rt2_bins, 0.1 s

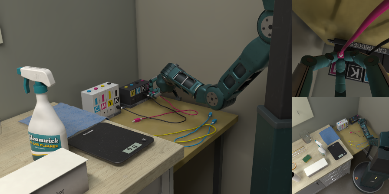R 658 310 50, 67 51 -55, -46 86 23, 4, tips 0 -13 152, 13 7 152, -3 2 147. Base. Camera -862 481 607, 93 -9 -36, -10 -99 -3

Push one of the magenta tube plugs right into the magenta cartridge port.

0 128 128 128 128 128 128 255 128 131 127 125 126 126 131 127 126 128 128 128
